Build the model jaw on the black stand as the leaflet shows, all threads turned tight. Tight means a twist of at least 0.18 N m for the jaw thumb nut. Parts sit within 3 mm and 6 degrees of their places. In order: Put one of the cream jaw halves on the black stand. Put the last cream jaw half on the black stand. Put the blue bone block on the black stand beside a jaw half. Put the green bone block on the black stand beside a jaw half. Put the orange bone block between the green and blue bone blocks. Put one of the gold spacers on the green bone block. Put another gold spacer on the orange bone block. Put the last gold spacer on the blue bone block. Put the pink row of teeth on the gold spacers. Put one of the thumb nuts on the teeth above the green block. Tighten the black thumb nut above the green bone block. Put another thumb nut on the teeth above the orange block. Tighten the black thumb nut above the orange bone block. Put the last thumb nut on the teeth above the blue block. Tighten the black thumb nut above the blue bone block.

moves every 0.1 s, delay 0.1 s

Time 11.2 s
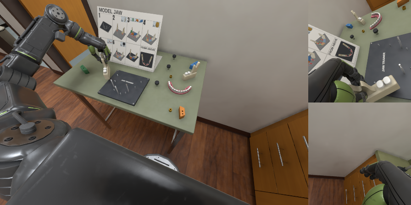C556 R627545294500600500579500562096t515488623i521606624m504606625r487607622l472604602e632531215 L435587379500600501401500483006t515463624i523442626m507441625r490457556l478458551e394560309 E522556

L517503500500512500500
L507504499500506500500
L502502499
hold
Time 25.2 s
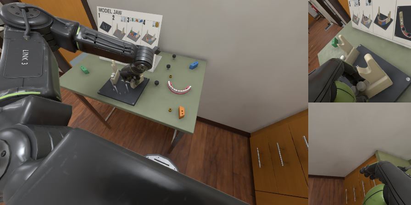C556 R627545294500600500579500562096t515488623i521606624m504606625r487607622l472604602e632531215 L474603356500600505580503440018t515470624i523437625m505437625r490457556l478458551e424531329 E522556

L499504499
L499504499
L499505499
L499505499
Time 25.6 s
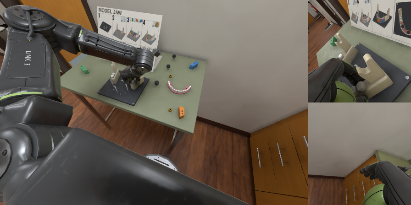C556 R627545294500600500579500562096t515488623i521606624m504606625r487607622l472604602e631531215 L474605356500600505580503440018t515470624i523437625m505437625r490457556l478458551e424532329 E522556

L499504499
L498503499
hold
L499499500
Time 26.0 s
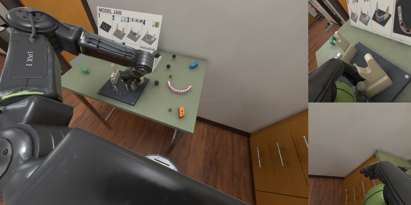C556 R627545294500600500579500562096t515488623i521606624m504606625r487607622l472604602e631531215 L474607356500600506580503440018t515470624i523437625m505437625r490457556l478458551e424533330 E522556

L499499499
hold
hold
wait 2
Lt501474490m500513494
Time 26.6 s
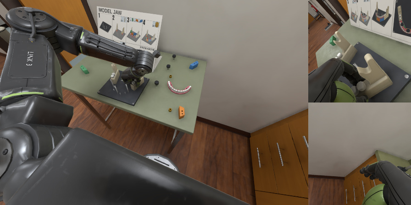C556 R627545294500600500579500562096t515488623i521606624m504606625r487607622l472604602e631531215 L474607356500600505580503440018t515470624i523437625m505437625r490457556l478458551e424533329 E522556

Lt500487496i499507498m501506497
L498499499t500501500i500499500m500499500
Lt500502500i500497500m500498500
Lt500504500i500495500m499496500
Lt500506500i500493500m500493500r500501502l500501501
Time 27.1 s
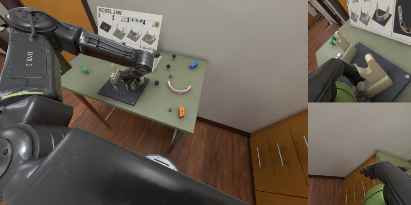C556 R627545294500600500579500562096t515488623i521606624m504606625r487607622l472604602e631531215 L474606356500600505580503440022t515473624i523435625m506435625r490457556l478458551e424533329 E522556

Lt500506500i500495500r500503504l500501503
Lt500503500r500502506
Lm501499500r500501504l501501506
Lt500499500l501500504
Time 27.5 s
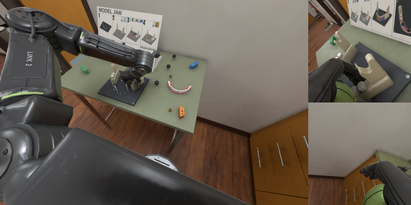C556 R627545294500600500579500562096t515488623i521606624m504606625r487607622l472604602e632531215 L474606356500600505580503440034t515478624i523430625m506429625r490460561l478460554e424533329 E522556

Lr500500502l500500503
L500494500r500500502l500500502
L500486500t500501500i500498500m500498500r500500502
L499474499t500503500i500496500m500497500r500500502
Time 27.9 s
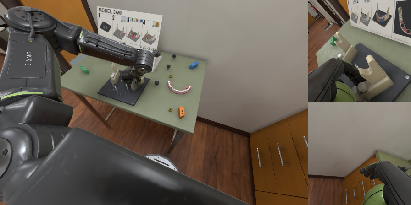C556 R627545294500600500579500562096t515488623i521606624m504606625r487607622l472604602e632531215 L474606356500600505580503440033t515477624i523430625m506429625r490460563l478460558e424533329 E522556

L499462499m500497500r500500502
L495457508499499500500r500500502l501501501
L488459521499497500500e492483491
L485471536499495500500
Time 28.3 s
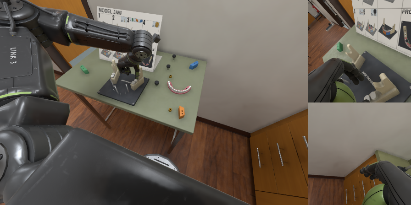C556 R627545294500600500579500562096t515488623i521606624m504606625r487607622l472604602e631531215 L473589359500600504580502441039t515480624i523426625m506426625r490460566l479461559e421527327 E522556

L486487550499494500500
L488503551499494500500
L491512543500494500500
L494516528501496501500
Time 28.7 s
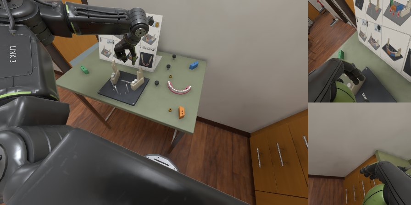C556 R627545294500600500579500562096t515488623i521606624m504606625r487607622l472604602e632531215 L467585378500600502585501448039t515480624i523426625m506426625r490460566l479461560e422526327 E522556

L498516512
L499512502
hold
hold
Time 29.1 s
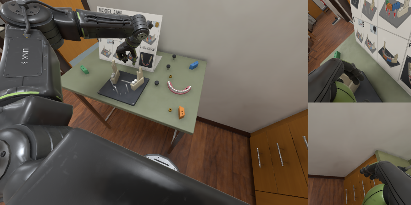C556 R627545294500600500579500562096t515488623i521606624m504606625r487607622l472604602e632531215 L466591384499600503587502450039t515480624i523426625m506426625r490460566l479461560e425530329 E522556

hold
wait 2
L500500499
hold
L500499500
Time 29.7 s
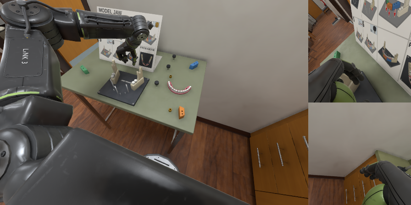C556 R627545294500600500579500562096t515488623i521606624m504606625r487607622l472604602e632531215 L466591384499600503587502450039t515480624i523426625m506426625r490460566l479461560e425530329 E522556

hold
hold
hold
B500499496
B501498485
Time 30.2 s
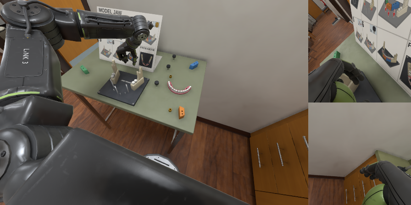C556 R627545294500600500579500562096t515488623i521606624m504606625r487607622l472604602e632531215 L466591384499600503587502450039t515480624i523426625m506426625r490460566l479461560e426530329 E522556

B502496470
B502493456
B502491445
B503490436
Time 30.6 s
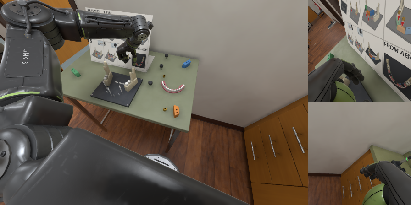C556 R627545294501600500579500562096t515488623i521606624m504606625r487607622l472604602e632531214 L467592384500600503587502450039t515480624i523426625m506426625r490460566l479461560e426530329 E522556

B504489430
B503489428
B503489429
B503489432
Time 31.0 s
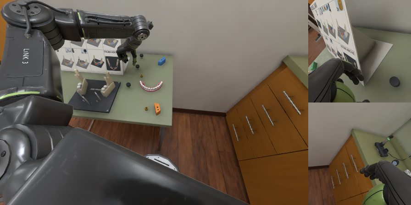C556 R627545294500600500579500562096t515488623i521606624m504606625r487607622l472604602e631531214 L466592384499600503587502450039t515480624i523426625m506426625r490460566l479461560e425530329 E522556

B503491439
L499499499 B502492449
B502494461
B501496476
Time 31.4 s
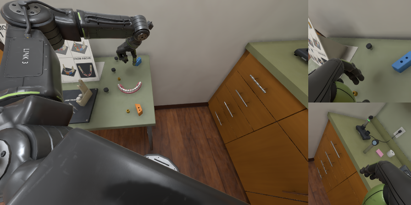C556 R627545294500600500579500562096t515488623i521606624m504606625r487607622l472604602e631531215 L466591384499600503587502450039t515480624i523426625m506426625r490460566l479461560e425530329 E522556

B501499490
hold
hold
hold
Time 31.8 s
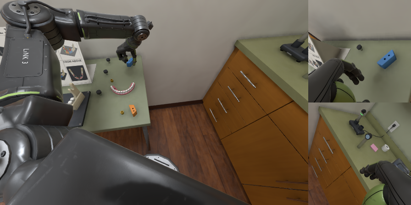C556 R627545294500600500579500562096t515488623i521606624m504606625r487607622l472604602e631531215 L466591384499600503587502450039t515480624i523426625m506426625r490460566l479461560e425530329 E522556

hold
hold
E508497
E532487
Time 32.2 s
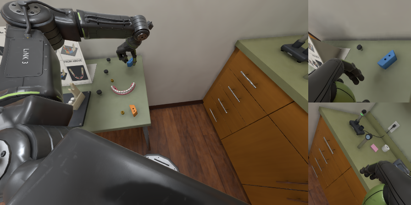C556 R627545294500600500579500562096t515488623i521606624m504606625r487607622l472604602e632531215 L466591384499600503587502450039t515480624i523426625m506426625r490460566l479461560e425530329 E522556

E566474
E596463
E613456
E611457
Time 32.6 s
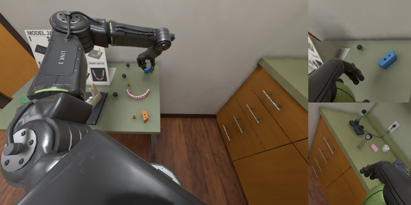C551 R638547264500600500590500543096t515488623i521606624m504606625r487607622l472604602e624533185 L501593386500600503573502432039t515480624i523426625m506426625r490460566l479461560e449531342 E535551

E589465
E555479
hold
hold
